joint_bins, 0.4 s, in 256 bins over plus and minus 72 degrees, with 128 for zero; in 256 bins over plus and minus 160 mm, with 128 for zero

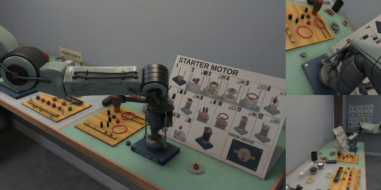R joints -2 40 52 32 -86 -85, 714 122 49, 4 -9 -100, 8 99 -8, 0, tips 23 42 129, 25 69 130, 8 52 81, -13 49 72. Torso joints 745. Base. Camera 764 -689 580, -10 90 -42, 99 11 -1

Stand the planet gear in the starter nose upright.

128 128 133 128 124 130 0 128 128 128 128 128 128 128 129 125 128 129 125 128 128 128 128
